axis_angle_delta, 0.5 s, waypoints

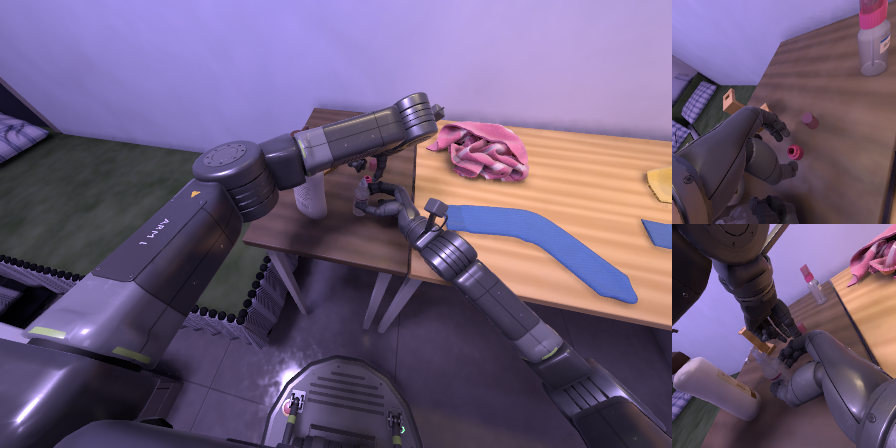R 532 9 52, 25 93 -26, 97 -26 1, 29, tips 16 23 124, 24 67 126, 6 67 125, -10 43 56, -22 42 51. L 635 5 41, 0 1 -100, -70 -71 0, 40, tips 15 -19 124, 23 -75 126, 6 -74 125, -10 -40 66, -22 -39 59. Base. Camera 165 11 458, 57 11 -81, 14 -99 -3

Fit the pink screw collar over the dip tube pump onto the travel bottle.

right position: 0.0 0.0 -0.1; rotation: -0.77 0.61 -0.21 0.1; gripper: 1.3; thumb: 0.2 3.0 -1.0; index: -0.2 -1.8 -0.6; middle: 0.0 -1.3 -0.5; ring: 0.0 -0.1 0.0; little: 0.0 0.0 0.0
left position: -0.1 0.2 -0.9; thumb: 0.0 0.0 0.0; index: 0.0 -0.1 0.0; middle: 0.0 0.0 0.0; ring: 0.0 0.0 -0.1; little: 0.0 0.0 0.0
base: 0.0 0.0 0.0
